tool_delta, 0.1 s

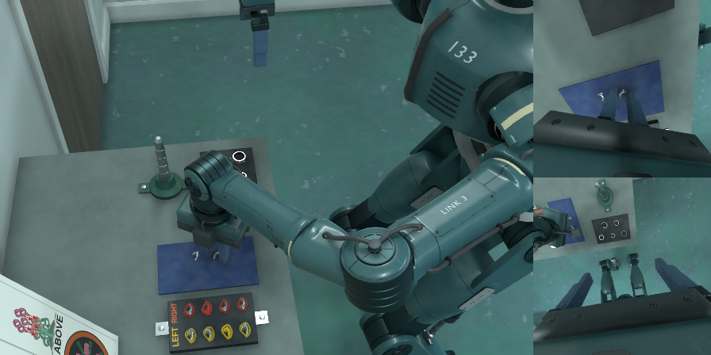R -15 665 858, 0 100 0, -20 0 98, 110. L -77 962 637, 0 100 0, 93 0 -37, 18. Base. Camera 978, 1 77 64, 100 -1 0

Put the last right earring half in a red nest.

R500500500 L500500501500500500497 B500500500
